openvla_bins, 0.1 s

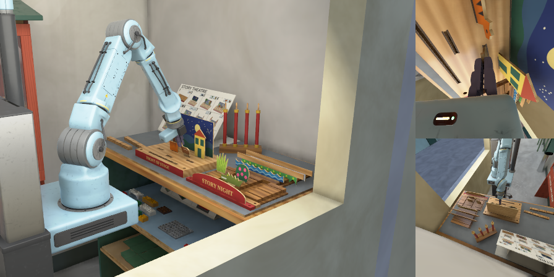R -111 17 1736, 19 80 56, 71 -51 48, 3. Camera 603, 1 -96 -28

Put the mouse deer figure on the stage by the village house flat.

130 127 129 122 126 135 0
